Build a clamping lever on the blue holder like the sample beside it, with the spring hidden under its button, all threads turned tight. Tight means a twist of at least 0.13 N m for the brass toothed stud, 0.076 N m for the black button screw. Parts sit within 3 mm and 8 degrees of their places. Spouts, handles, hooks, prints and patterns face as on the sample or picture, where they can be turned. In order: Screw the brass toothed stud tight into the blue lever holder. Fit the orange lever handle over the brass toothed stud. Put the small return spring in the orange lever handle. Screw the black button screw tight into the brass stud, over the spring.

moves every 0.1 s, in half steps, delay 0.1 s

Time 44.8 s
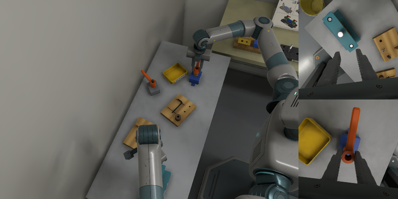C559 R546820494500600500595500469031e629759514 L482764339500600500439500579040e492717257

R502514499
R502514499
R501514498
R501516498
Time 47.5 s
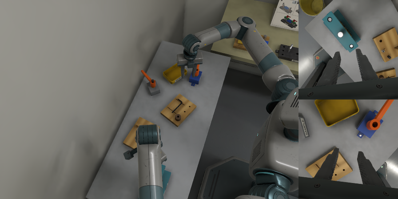C559 R529805471501600501599499512048e605755511 L481764339500600500439500579040e492718257

R404500359498426501500e353490438
R404502359498426501500e355490427
R404502359498426501500
R403502361499426502500
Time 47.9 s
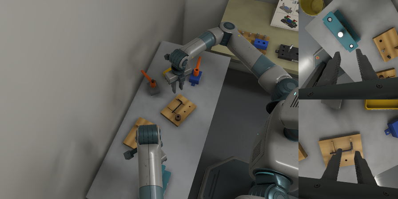C559 R513805448501600501586499551032e580753502 L482764338500600500439500579040e492717257

R403504361499426502500
R404506361499426502500
R404510361499426502500
R405516363499428502500
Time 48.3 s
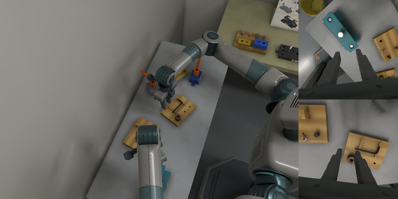C559 R497806425501600500557499582032e558753486 L481764338500600500439500579040e492718257

R406526367501434502500
R412538373501444502500
R426554392501458502500
R443566416499472502500
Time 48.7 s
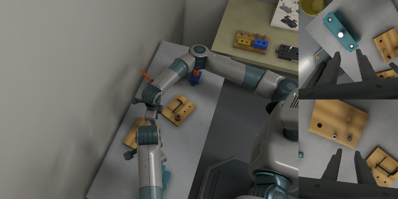C559 R481810403501600501524499597032e541754466 L481764338500600500439500579040e492718257

R465566450499484502500
R483560476
R494540493
R500520500
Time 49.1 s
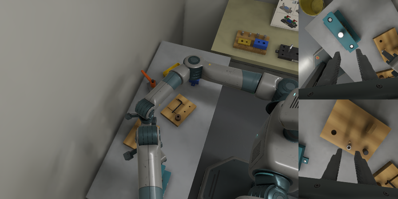C559 R475821394501600500514500599032e535760454 L481764338500600500439500579040e492717257

hold
hold
hold
hold
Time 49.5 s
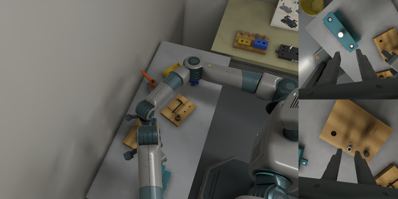C559 R474823394500600500514500599032e535761454 L481764338500600500439500579040e492718257

hold
hold
R503498503
R505498505
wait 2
R502498501
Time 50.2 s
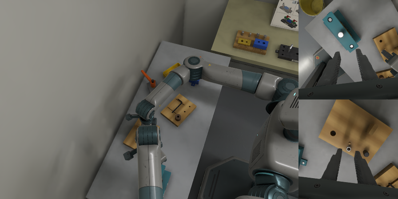C559 R475823395500600500514500599032e535761455 L481764338500600500439500579040e492718257

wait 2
R501510502
R501524502
R501540502
R501546502
